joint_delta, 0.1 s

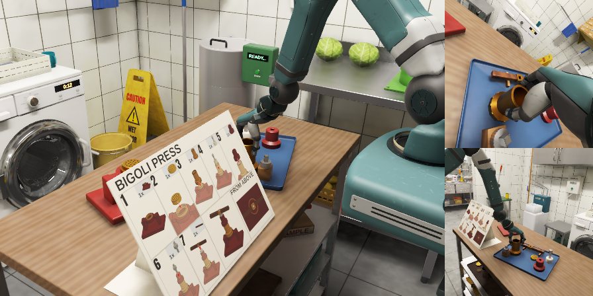R joints 14 40 123 -20 0, 546 -107 76, 0 0 -100, 97 -24 0, 45, tips 15 16 124, 21 76 125, 4 76 125. Torso joints 725. Base. Camera -86 809 617, 56 -70 -44, -78 -63 3

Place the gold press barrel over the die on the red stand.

R500489504507500485t504543485i499471491m500484495 B500500500
